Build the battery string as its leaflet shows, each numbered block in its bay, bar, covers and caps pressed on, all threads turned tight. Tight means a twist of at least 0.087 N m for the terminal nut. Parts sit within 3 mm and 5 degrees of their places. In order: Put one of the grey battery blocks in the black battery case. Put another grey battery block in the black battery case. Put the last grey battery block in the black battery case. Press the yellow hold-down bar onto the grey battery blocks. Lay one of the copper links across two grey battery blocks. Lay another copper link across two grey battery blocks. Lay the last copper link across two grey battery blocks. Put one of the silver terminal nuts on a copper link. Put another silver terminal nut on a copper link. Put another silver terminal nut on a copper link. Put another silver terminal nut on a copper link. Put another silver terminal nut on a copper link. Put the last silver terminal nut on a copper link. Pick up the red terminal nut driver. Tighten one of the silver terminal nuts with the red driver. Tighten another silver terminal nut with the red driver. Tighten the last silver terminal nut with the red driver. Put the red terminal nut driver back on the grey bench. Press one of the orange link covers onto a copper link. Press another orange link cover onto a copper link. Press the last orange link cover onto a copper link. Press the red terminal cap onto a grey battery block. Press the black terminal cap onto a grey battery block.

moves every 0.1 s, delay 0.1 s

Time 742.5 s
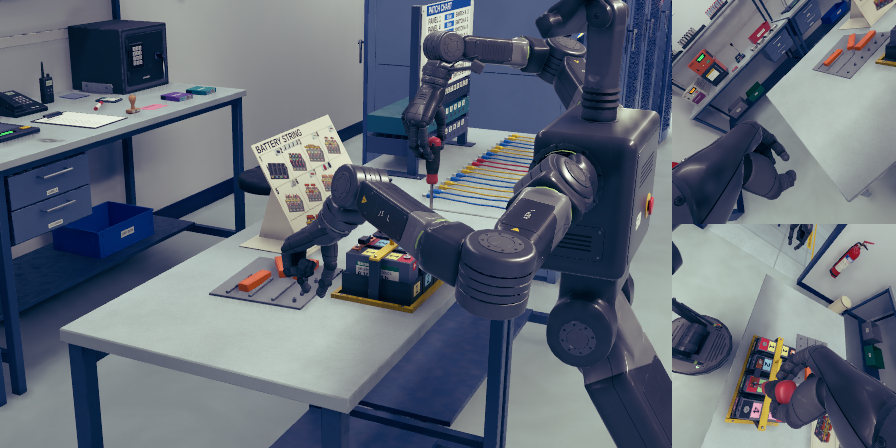C518 R554617743522595521430530435030t515523625i524566626m506569626r490540566l479539560e629574780 L491644609500600500581500441006t516468624i516438626m506457574r490460566l478461559e552606529

R499500504500549500500t503530489i498491496m499487493r500500497
R499499504500550500500t506533488i498488496m499483493l501500497
R499500504500550500500t508532488i498486496m499480492r500500497
R500500503500550499500t509532488m499479492r500500497l501500497e499484493
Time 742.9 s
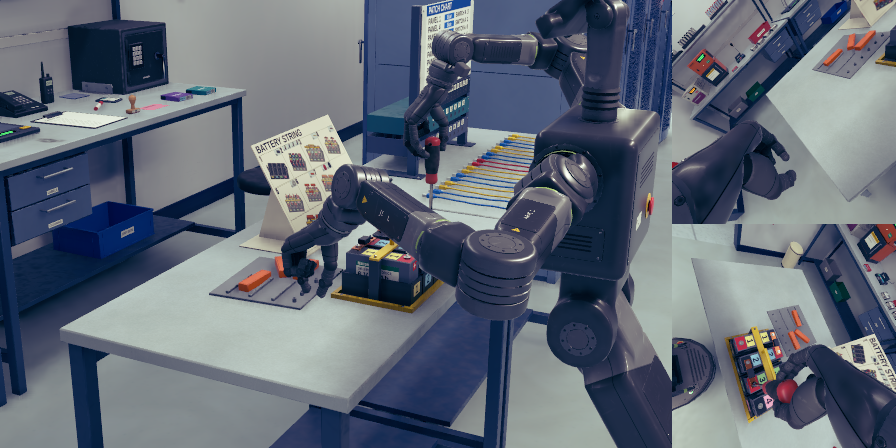C518 R554617744530595502405530491027t511526623i523565624m507571625r490540563l479539558e633570779 L491644609500600500581500441006t516468624i516438626m506457574r490460566l478461559e552606529

R501499504500550499500r500500497
R501499504500548499500r500500497l500500498
R501500503500531500500t511533487r500500497l500500498
R501500502500513500500
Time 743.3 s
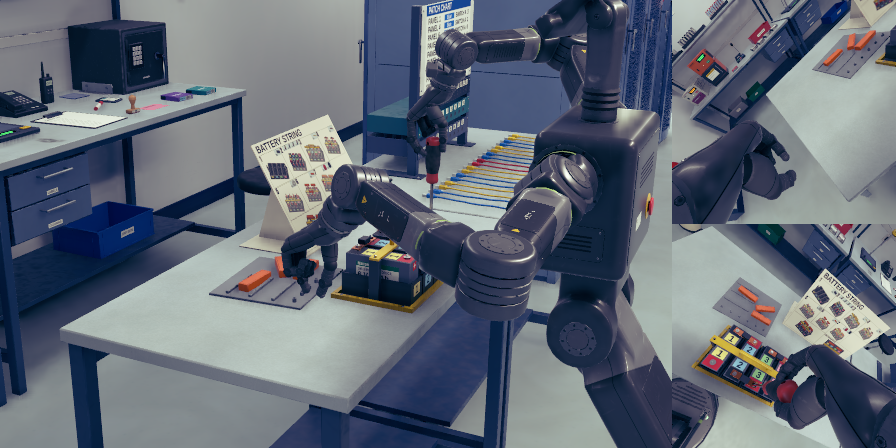C518 R554617744525595482422531554026t508526623i523563624m508571625r491540560l479539555e632565777 L491644609500600500581500441006t516468624i516438626m506457574r490460566l478461559e552606529

R501500501500503499500t515533487i498489496r500501498l500501498
hold
Rt516533487r499501499
hold
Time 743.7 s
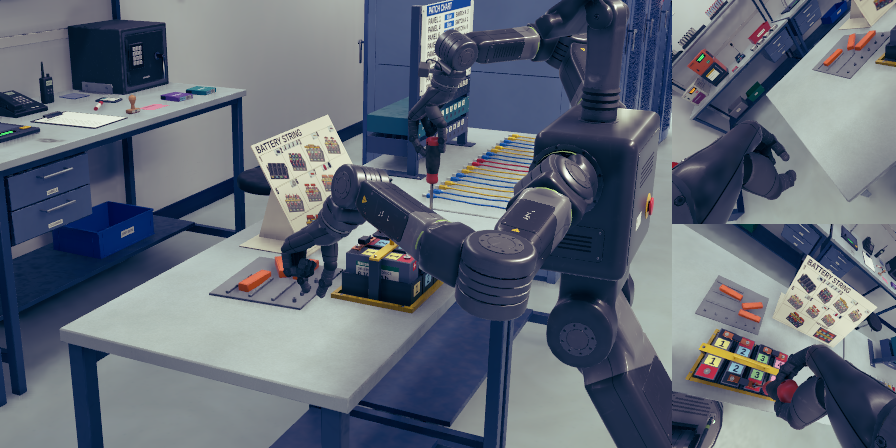C518 R554617744522595480428530562026t509526623i524564624m507571625r491541557l479540552e631564776 L491644609500600500581500441006t516468624i516438626m506457574r490460566l478461559e552606529

Rt515533487i498488496m498479492r499501499l500501499
hold
R501500501500504499500
R501500502500509499500t514534487r500502499l500501499
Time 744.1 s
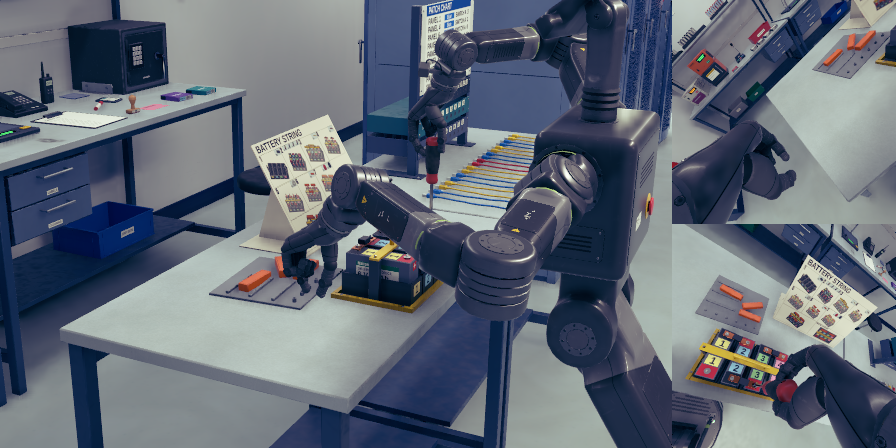C518 R554617744523595480428530562027t512526624i524564624m507571625r490541557l478541551e631564776 L491644609500600500581500441006t516468624i516438626m506457574r490460566l478461559e552606529

R501500502500516499500e496491495
R502500502500523499500
R502499502500528499500
R502500502500529499500
